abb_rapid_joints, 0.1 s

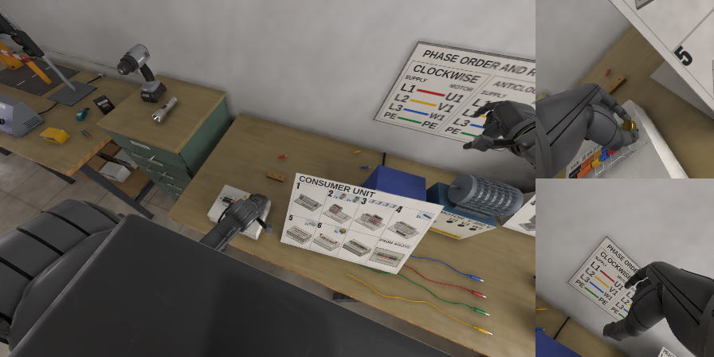R joints 73 69 -71 119 32 -57 64, 584 -275 1242, 46 0 -89, 89 0 46, 42, tips 13 2 104, 13 77 105, 5 37 63, -8 34 56, -18 33 50. L joints -19 12 -17 114 -9 -58 24, 372 153 870, 0 0 -100, -100 0 0, 8, tips 13 -24 104, 13 -50 105, 6 -38 53, -8 -36 47, -18 -35 42. Torso joints 897. Base. Head 22 58. Camera 117 25 1552, 49 20 -85, 38 -93 0
T_ROB_R: MoveAbsJ [73.4,69.1,-71.1,119.3,31.8,-56.7,64.0], vmax, fine, tool0;
T_ROB_R: g_MoveTo 42.0;
T_ROB_R: Set_thumb [12.9,2.1,104.3];
T_ROB_R: Set_index [12.8,76.7,104.9];
T_ROB_R: Set_middle [5.2,36.8,62.7];
T_ROB_R: Set_ring [-7.9,33.5,55.8];
T_ROB_R: Set_little [-18.1,33.0,50.5];
T_ROB_L: MoveAbsJ [-19.1,11.8,-17.0,114.4,-9.2,-57.7,23.9], vmax, fine, tool0;
T_ROB_L: g_MoveTo 8.0;
T_ROB_L: Set_thumb [13.3,-23.5,104.1];
T_ROB_L: Set_index [13.2,-50.4,105.3];
T_ROB_L: Set_middle [5.7,-37.8,53.0];
T_ROB_L: Set_ring [-8.3,-35.5,47.2];
T_ROB_L: Set_little [-18.3,-35.0,42.4];
Set_torso [896.6];
Set_base [0.0,0.0,0.0];
Set_head [22.1,57.9];

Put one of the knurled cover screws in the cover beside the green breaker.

T_ROB_R: g_MoveTo 41.6;
T_ROB_R: Set_thumb [12.9,2.7,104.8];
T_ROB_R: Set_middle [5.2,36.8,62.8];
T_ROB_R: Set_ring [-7.9,33.5,55.9];
T_ROB_R: Set_little [-18.0,33.0,50.6];
T_ROB_L: MoveAbsJ [-19.1,11.6,-17.0,112.9,-9.5,-56.3,24.1], vmax, fine, tool0;
T_ROB_L: g_MoveTo 0.0;
T_ROB_L: Set_thumb [13.7,-34.8,100.8];
T_ROB_L: Set_index [15.1,-38.6,101.3];
T_ROB_L: Set_middle [5.7,-37.8,52.9];
T_ROB_L: Set_ring [-8.4,-34.8,48.0];
T_ROB_L: Set_little [-18.0,-35.0,42.3];
Set_head [22.0,57.9];
